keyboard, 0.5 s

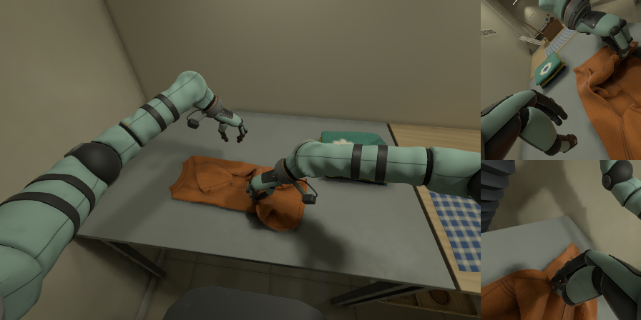R 46 539 293, -6 100 1, -100 -6 6, 0, tips 14 40 101, 19 48 105, 4 46 104. L -31 488 475, 0 100 0, -100 0 -3, 26, tips 12 -20 104, 18 -59 105, 3 -59 105. Base. Head 8 46. Camera 596, -1 78 62, 100 1 0

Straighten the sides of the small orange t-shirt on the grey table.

R> r2 s1 e1 index 0 -1 -1
